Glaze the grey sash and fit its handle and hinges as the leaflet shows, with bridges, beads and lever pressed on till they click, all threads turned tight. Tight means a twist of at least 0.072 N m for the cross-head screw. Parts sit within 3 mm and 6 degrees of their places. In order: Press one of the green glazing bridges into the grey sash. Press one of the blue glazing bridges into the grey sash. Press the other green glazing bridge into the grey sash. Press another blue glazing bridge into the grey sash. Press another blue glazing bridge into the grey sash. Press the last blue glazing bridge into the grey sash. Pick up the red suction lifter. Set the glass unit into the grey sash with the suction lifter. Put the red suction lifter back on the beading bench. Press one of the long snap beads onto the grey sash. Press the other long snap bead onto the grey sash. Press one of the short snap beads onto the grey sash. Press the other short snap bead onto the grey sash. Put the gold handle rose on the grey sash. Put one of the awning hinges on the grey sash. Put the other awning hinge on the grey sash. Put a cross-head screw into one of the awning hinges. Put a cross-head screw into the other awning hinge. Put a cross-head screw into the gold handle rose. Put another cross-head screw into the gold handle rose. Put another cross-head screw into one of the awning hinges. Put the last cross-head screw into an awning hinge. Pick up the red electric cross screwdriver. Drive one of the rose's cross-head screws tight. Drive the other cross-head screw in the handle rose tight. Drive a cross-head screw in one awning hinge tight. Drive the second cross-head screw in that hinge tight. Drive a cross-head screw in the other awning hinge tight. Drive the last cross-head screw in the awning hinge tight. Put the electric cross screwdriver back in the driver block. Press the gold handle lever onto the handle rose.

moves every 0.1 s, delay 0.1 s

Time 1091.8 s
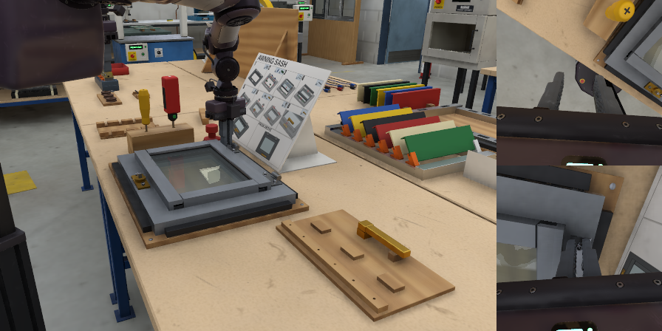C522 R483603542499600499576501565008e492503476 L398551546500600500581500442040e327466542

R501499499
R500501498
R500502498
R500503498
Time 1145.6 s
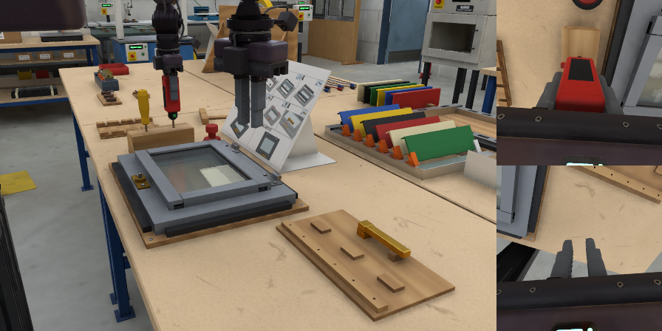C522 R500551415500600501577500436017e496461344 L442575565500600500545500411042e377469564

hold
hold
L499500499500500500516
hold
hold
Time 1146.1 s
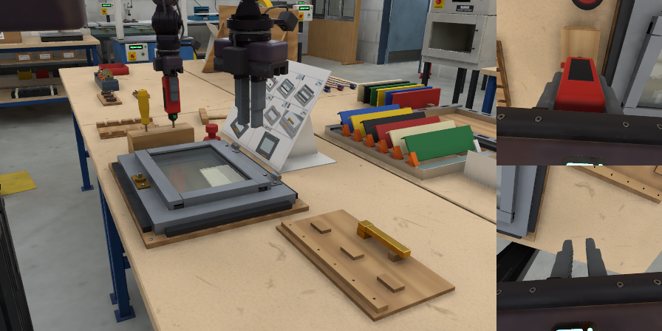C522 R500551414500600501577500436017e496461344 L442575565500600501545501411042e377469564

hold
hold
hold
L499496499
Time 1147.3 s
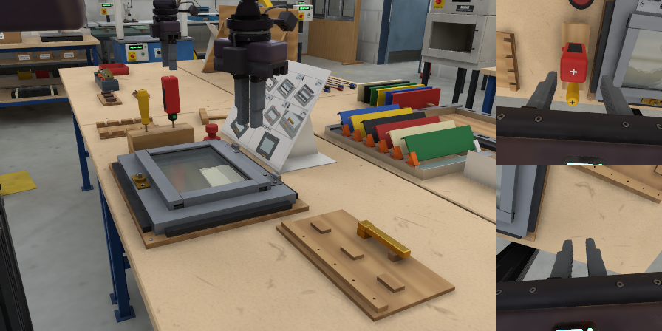C522 R500551414500600501577500436017e496461344 L443551561501600501545500411058e371467563

L510496452e524490503
L512498446
L511500447
L509503453
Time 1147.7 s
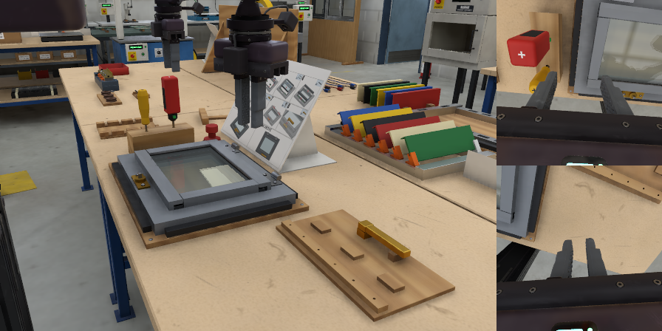C522 R500551414500600501577500436017e496461344 L448549539500600501545501411058e380463564

L507503466e528492500
L504502478e521488498
L501500490
hold
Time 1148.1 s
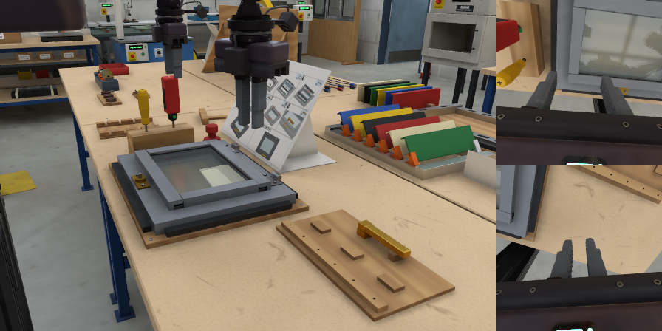C522 R500551414500600501577500436017e496461344 L451551526500600501545501411058e393460564

hold
hold
hold
hold
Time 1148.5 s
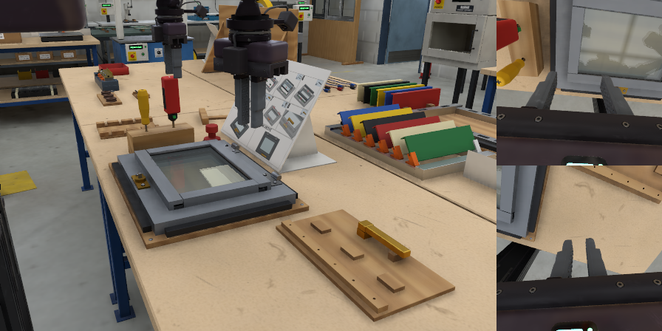C522 R500551414500600501577500436017e496461344 L451551526500600501545500411058e393459564

L499500500
hold
L499500500
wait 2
L499499500
R499499499 L499498500
Re500504500 Le499505500
R499498500e499508500 Le499509500
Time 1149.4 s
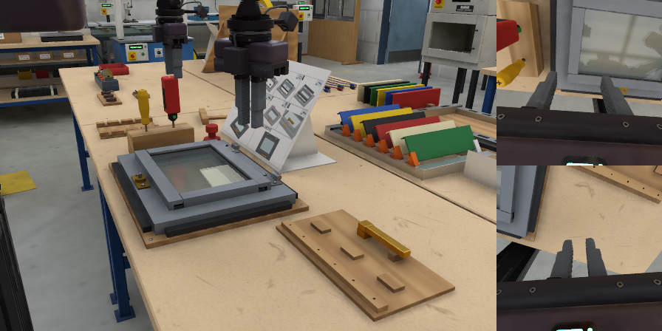C522 R500551414500600501577500436017e496461343 L451551526500600501545500411058e393459564

R499498500e499510500 Le498510499
Re499511500 Le498511499
Re499512500 Le499512499
R499500499e499510500 Le499510499
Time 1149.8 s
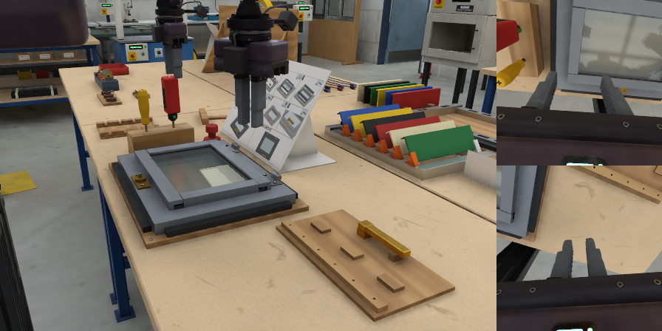C522 R500550414500600501577500436017e495466343 L451551526500600501545500411058e391464564

Re500509502 L499500499
hold
R499500500e501502501 Le501503500
hold
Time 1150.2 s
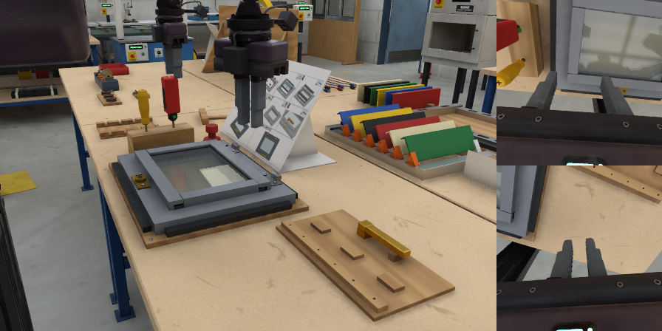C522 R500550414500600501577500436017e494470342 L451550526500600501545500411058e390467564

hold
hold
hold
R506505502500507500521e504497505
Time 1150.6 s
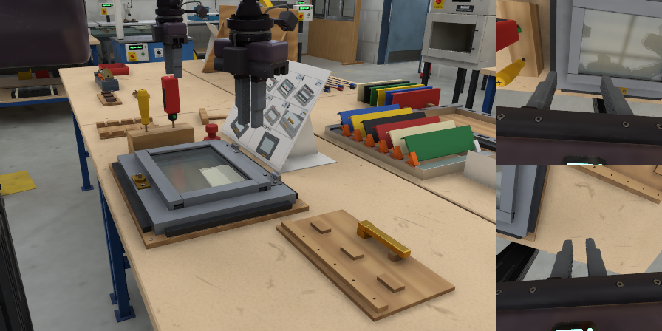C522 R500550414500600501577500436017e494470342 L451551526500600500545500411058e390468564

R515510504500515500500e506493509
R525515507500522500500e509490516
R532519510500528500500e513495521
R536522510500531500500e515502523
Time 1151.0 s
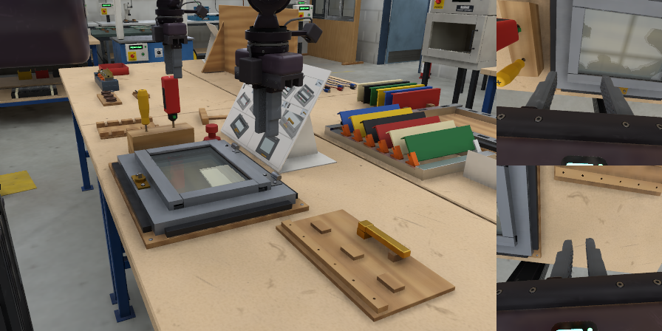C522 R509556417500600500558500418019e496467346 L451551526500600501545501411058e390468564

R537524510500533499500e515506523
R537525510500533499500e515509525
R536526510500533499500e515512527
R534525510500533499500e513514524
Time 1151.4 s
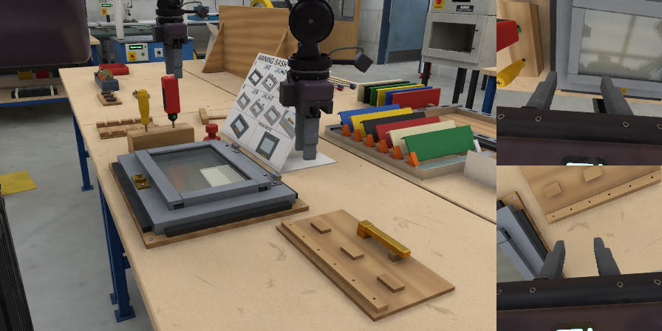C522 R526567422500600500511500401038e502469356 L451551526500600501545501411058e390468564

R532525510501533500500e512520525
R531525509501533500500
R530526509500533499500
R530527509500533499500
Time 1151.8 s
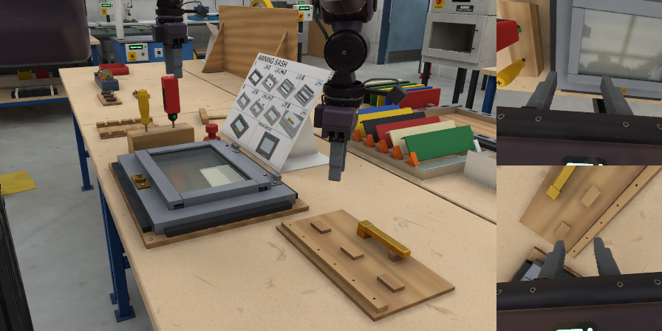C522 R541579426500600500460500408038e508477366 L451551526500600501545500411058e390467564

R530527510500533499500
R527523509500530500500
R521520507501527500500
R513523504501524499500
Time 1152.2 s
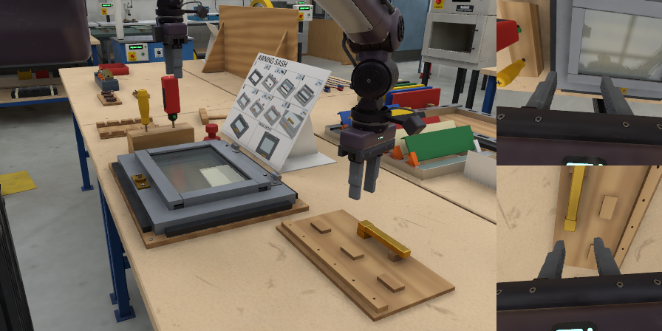C522 R554590431499600500422499437038e510486379 L451551526500600501545500411058e390467564

R507527501500519499500
R503525500500510499500
R500520500500503499500
R499511499
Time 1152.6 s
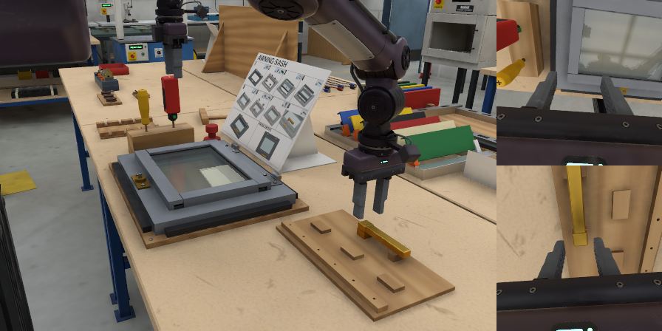C522 R557602432500600500410500457038e510495386 L451551526500600501545500411058e390467564

hold
hold
hold
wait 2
R500499499
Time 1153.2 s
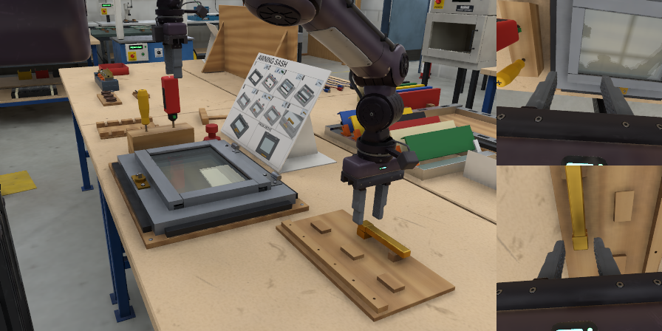C522 R557604432500600500410500457038e509497387 L451551526500600501545500411058e390467564

hold
hold
hold
R497503500
R496507500500500501500
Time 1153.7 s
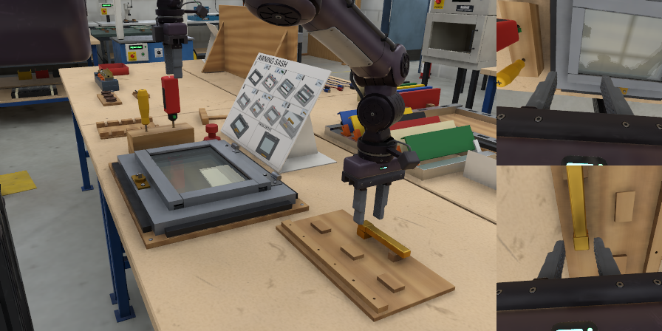C522 R558604432500600500410500457038e509497388 L451551526500600500545500411058e390467564

R496507500
R498507499
R499508498
R498509499
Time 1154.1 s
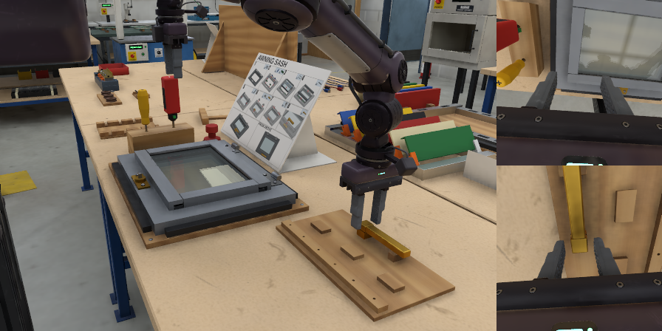C522 R557607432499600500410499457038e509499389 L451551526500600500545500411058e390467564

R498506499
hold
hold
R499498499500500500472
hold
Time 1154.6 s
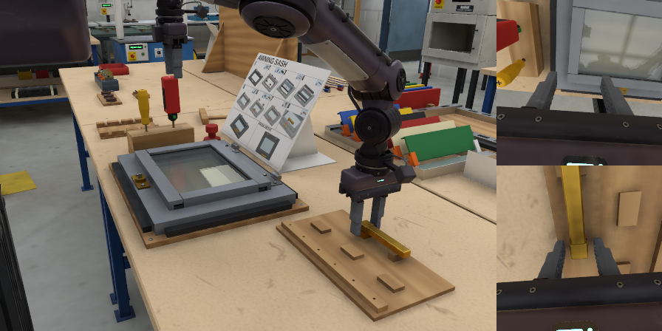C522 R557610432499600500410499457038e508501390 L451551526500600500545500411058e390467564

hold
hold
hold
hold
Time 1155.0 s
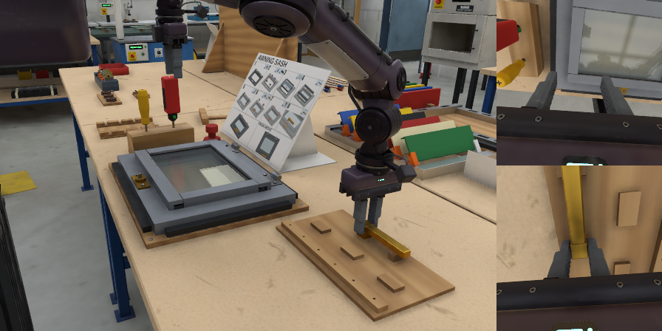C522 R557610432499600500410499457021e508501391 L451551526500600500545500411058e390467564

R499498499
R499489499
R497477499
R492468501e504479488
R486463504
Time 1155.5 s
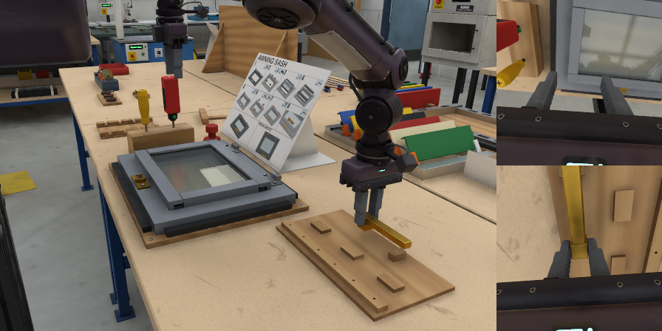C522 R556603432500600500410500457022e509498388 L451551526500600500545500411058e390467564

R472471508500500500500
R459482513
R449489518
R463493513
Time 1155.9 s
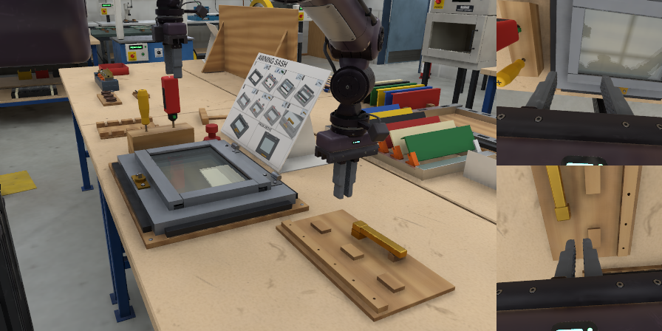C522 R542592437500600500410500457010e510490379 L451551526500600501545500411058e390468564

R485497504
hold
R500500499 L500500499
R501500498500500500528
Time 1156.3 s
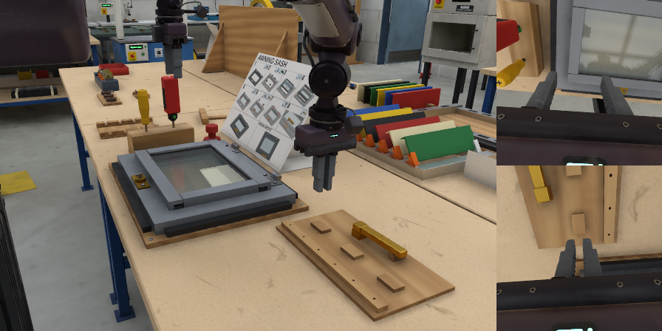C522 R536591439500600500410500457010e510490377 L451551526500600500545500411058e390468564

R507500495500499500500
R516501491500498500500
R526502487500497500500
R532504484500496500500
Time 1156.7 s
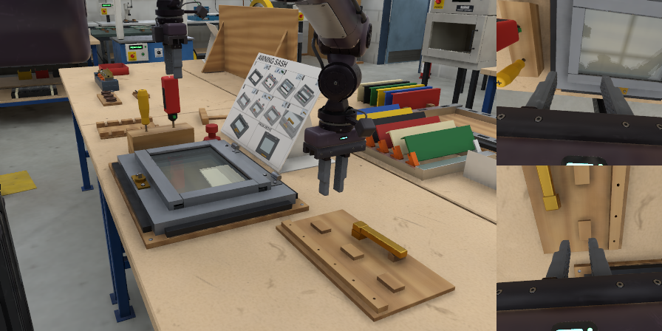C522 R541592437500600500411500455031e510490378 L451551526500600500545500411058e390468564

R530507485500496499500
R524510488501496499500 L499499499
R513512493
R504512496500499500500
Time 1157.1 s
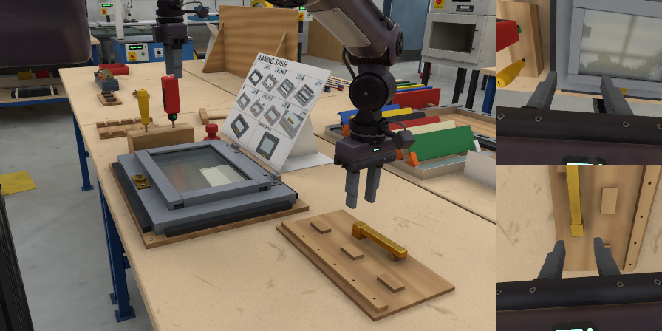C522 R554595431500600500413500450038e510491380 L451551526500600501545501411058e390468564

R500507499
hold
hold
hold
R498509499500501499500
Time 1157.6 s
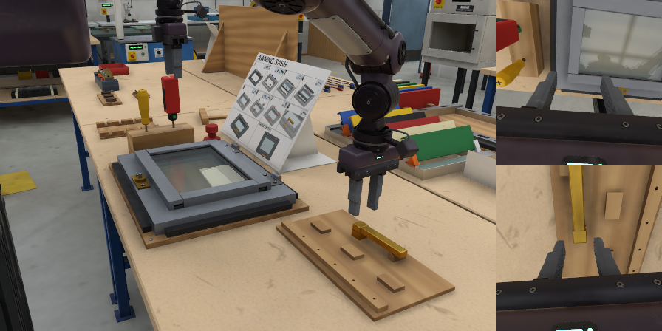C522 R554598431500600500414500449038e510493382 L451551526500600501545500411058e390468564

R498517499500502499500
R498516500500502500500
R499511500
R499508500
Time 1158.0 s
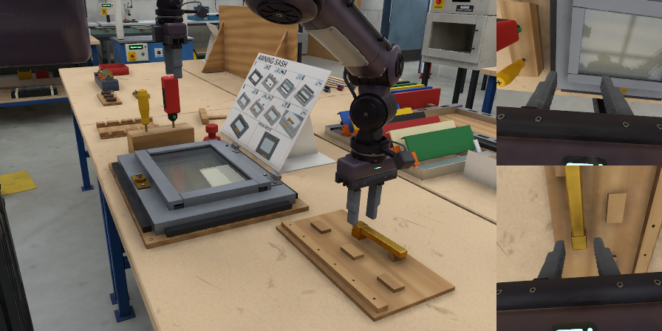C522 R554604431500600500413500451038e509496384 L451551526500600501545500411058e390468564

R499507499
R498508499
R498509499
R499506499
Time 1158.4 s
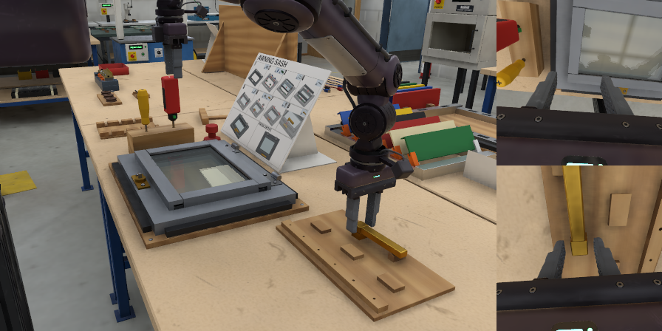C522 R554608431500600500413500451038e509499386 L451551526500600501545500411058e390468564

hold
hold
L499499499
R499499499500500500472
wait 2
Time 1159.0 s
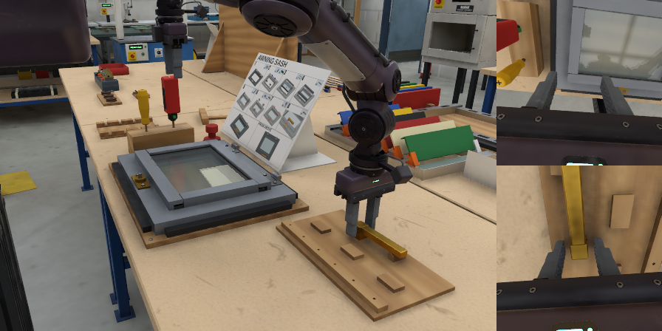C522 R554610431500600500413500451038e509500386 L451551526500600500545500411058e390468564

hold
hold
hold
R498497499
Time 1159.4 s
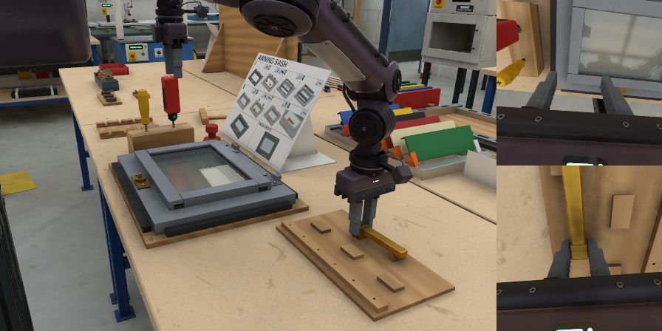C522 R554610431500600500413500451021e509500387 L451551526500600501545500411058e390468564

R498488500
R498477500
R494468501e503481491
R487464503e503479489
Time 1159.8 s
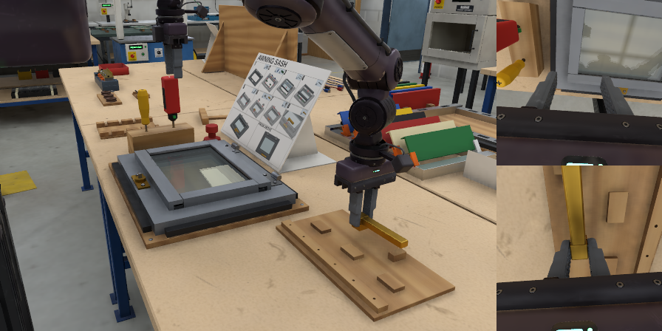C522 R554603431500600500413500451021e509497384 L451551526500600500545500411058e390468564

R473471509500501500500
R460481514
R450488518
R445490521500501500500
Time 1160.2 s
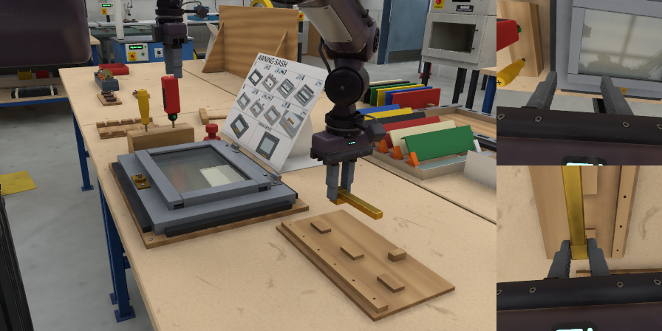C522 R540592436501600500412501452021e510490377 L451551526500600501545500411058e390468564

R443492521
R443492521e502500512
R442493520499501501500
R442494521
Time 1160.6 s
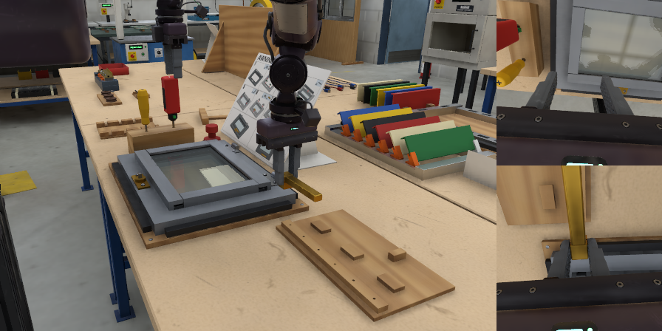C522 R515589445501600500412501453021e510490377 L451551526500600500545500411058e390468564

R442495521e502503526
R443496521e502497533
R443498521500501500500e501491541
R442500521e497497546
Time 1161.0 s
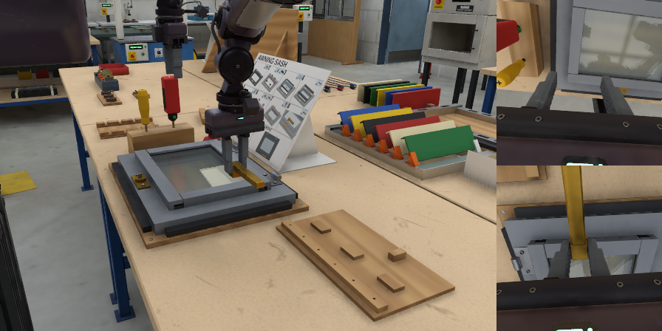C522 R489587455500600500411500454021e510491388 L451551526500600501545500411058e390468564

R443501521500501500500e493501548
R442502520e489499551
R442503520e484504551
R443504520500501500500e479502552
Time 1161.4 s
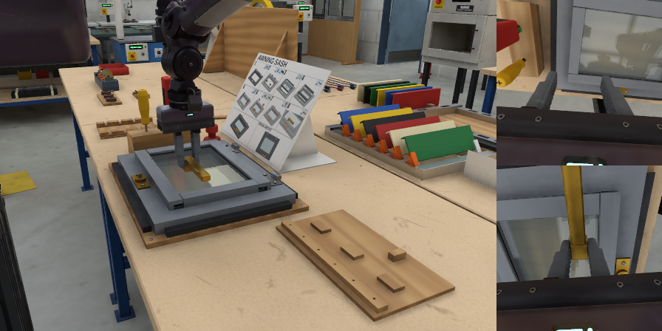C522 R464588465501600500411500455021e507490410 L451551527500600500545500411058e390468564

R444505519e474502551
R446504519e471509545
R453503516e473511535
R464503512501501500500
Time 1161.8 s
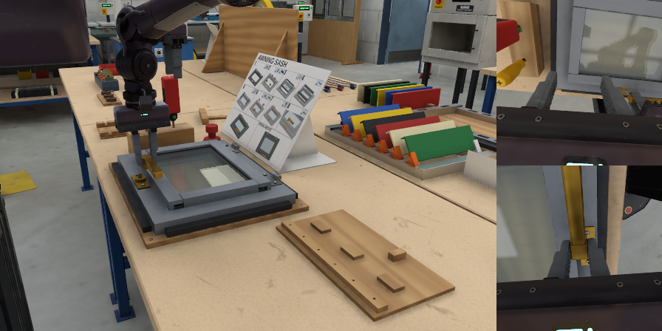C522 R439590474501600499410500456021e495493433 L451551527500600500545500411058e391468564

R477507507
R488510503
R496507500
hold
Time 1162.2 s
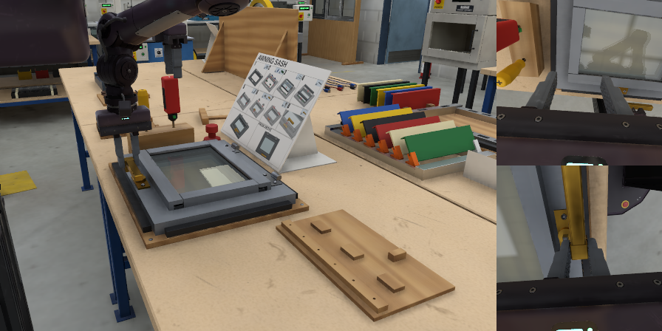C522 R430594477501600500410501457021e488497441 L451551526500600500545500411058e391468564

hold
hold
R506500502
R512501505500499501500
R512502504
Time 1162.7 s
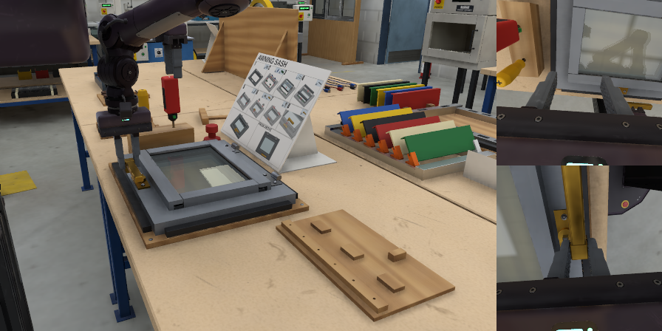C522 R431594478501600500410501457021e488497441 L451551526500600500545500411058e391468564

R508502501
R503501500
hold
hold
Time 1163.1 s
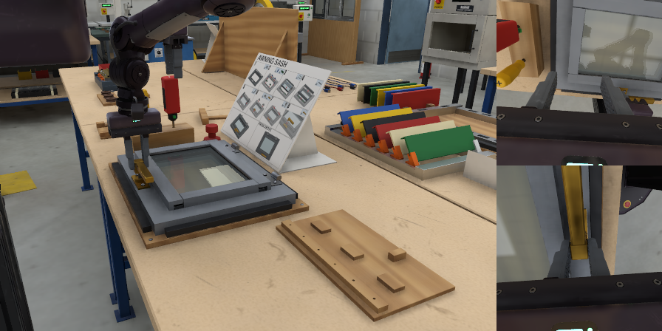C522 R435595479500600500410500456021e489497439 L451551526500600500545500411058e391468564

hold
R500500498
R501502498
R501503498499501499500
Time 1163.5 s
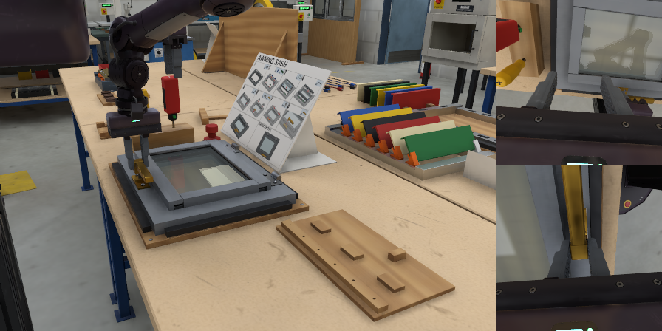C522 R435595479500600500410500456021e489497439 L451551527500600500545500411058e391468564

R500504499
R499504499500500500500
hold
hold
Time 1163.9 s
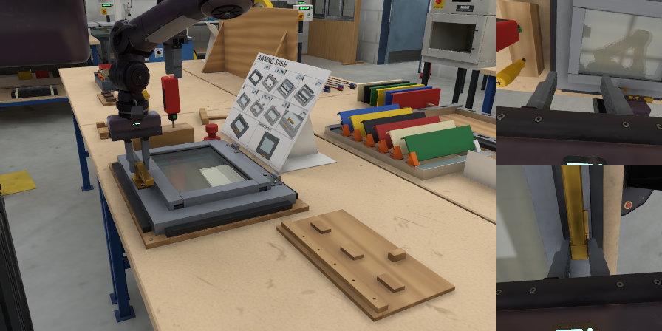C522 R435597479500600499410500457021e489498439 L451551526500600500545500411058e391468564

hold
hold
hold
R500500498
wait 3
R500501498
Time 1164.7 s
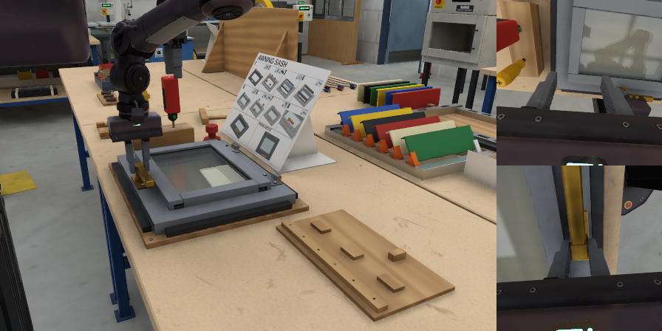C522 R436598479500600499410500457021e489498439 L451551526500600500545500411058e391468564

R500503498
R500504498
R500504499
R500504499
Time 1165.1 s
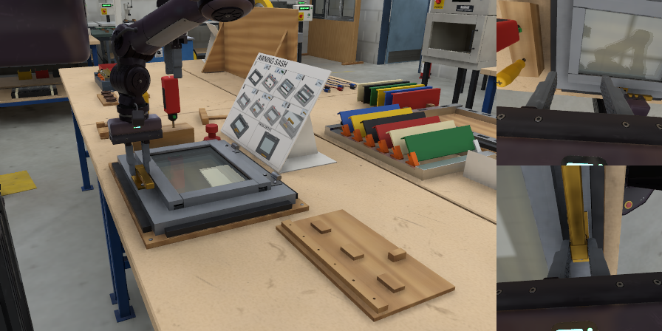C522 R436599479500600500410500457021e489499439 L451551526500600500545500411058e391468564

R500505498500500500500
R500507498
R500508498
R500510498
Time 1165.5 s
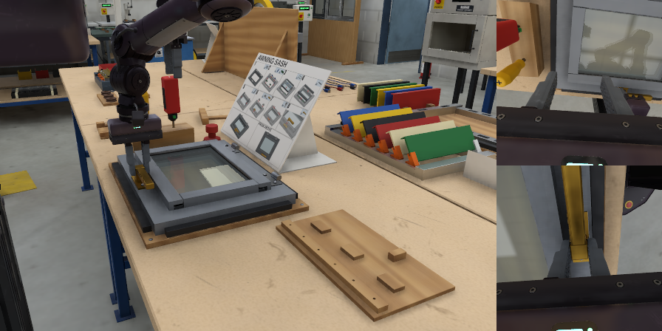C522 R436599479500600500410500457021e489499439 L451551526500600500545500411058e391468564

R500510498
hold
hold
R501507498
R501504498
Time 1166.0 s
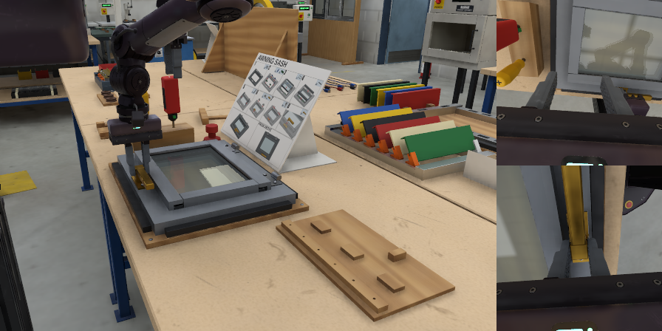C522 R435599479500600500410500457021e489499439 L451551526500600501545500411058e391468564

R501501498
R500498498
hold
hold
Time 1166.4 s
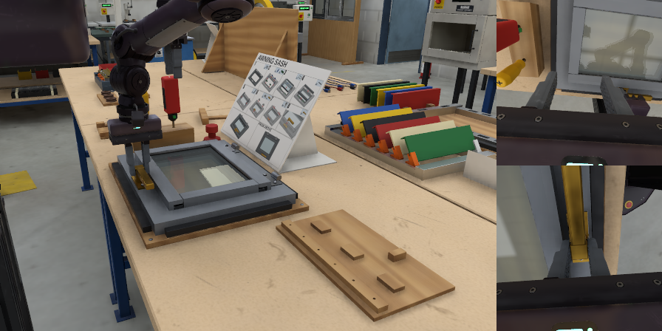C522 R436599479500600500410500457021e489499439 L451551527500600500545500411058e391468564

hold
hold
R499499498
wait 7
R499499498500500500516
hold
hold
hold
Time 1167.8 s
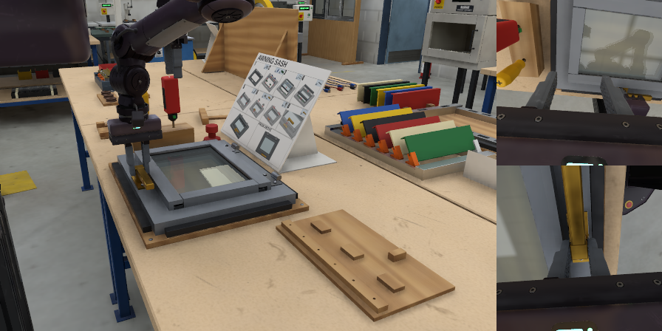C522 R435599479500600500410500457021e489499439 L451551527500600500545500411058e391468564

hold
R500500500
R500497500
R500486499
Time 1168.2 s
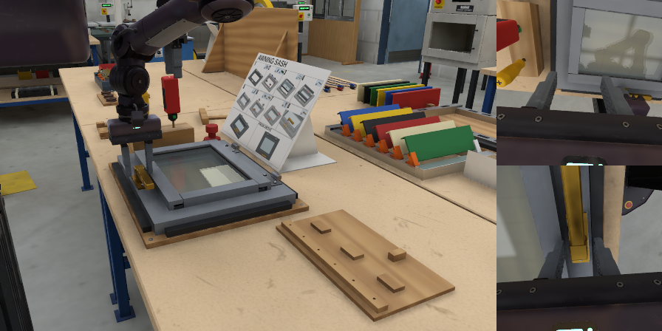C522 R436599479500600500410500457037e489499439 L451551526500600500545500411058e391468564

R502475497
R507472492
R513473486e516478487
R523475477e520469480
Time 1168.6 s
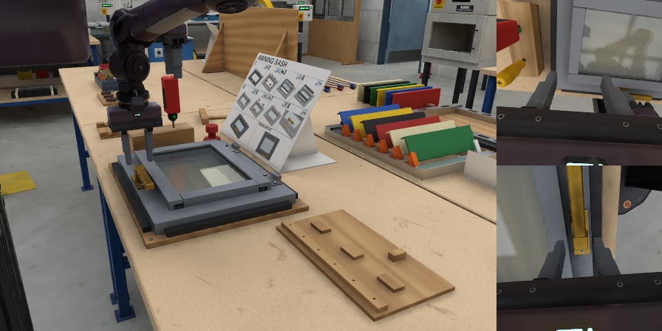C522 R437590478500600500410500457037e492495437 L451551527500600500545500411058e391468564

R532476469e526469467
R537477463e528474456
R540478460e525477448
R541480459
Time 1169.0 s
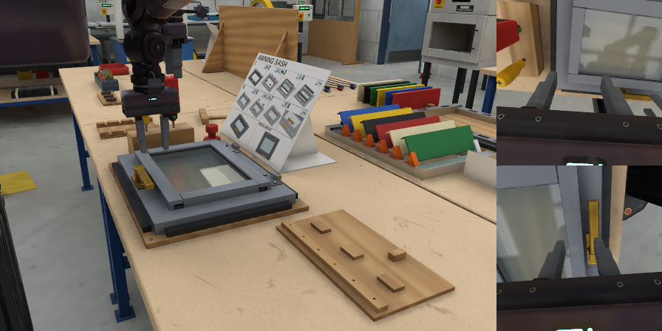C522 R450579466500600500410500457037e503482423 L451551526500600500545500411058e391467564

R541482460
R538485462
R534488466
R525492475
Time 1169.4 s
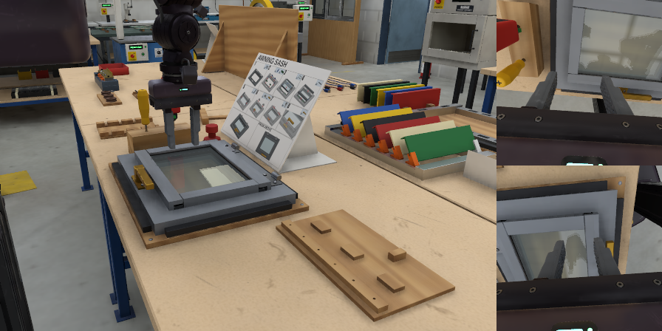C522 R469571448500600500410500457037e510474395 L451551526500600500545500411058e390468564

R515495484e498493476
R507497493
hold
hold
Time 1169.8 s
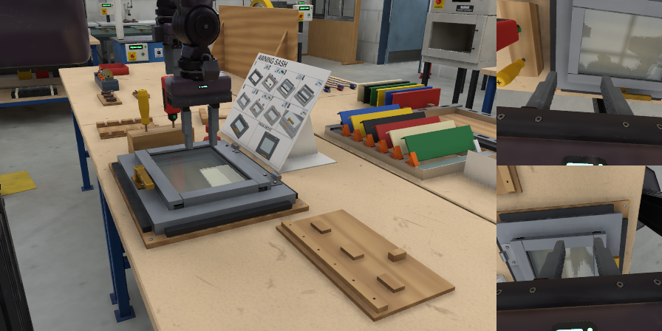C522 R477569441500600500410500457037e510471382 L451551526500600500545500411058e390468564

R499500499
hold
hold
hold
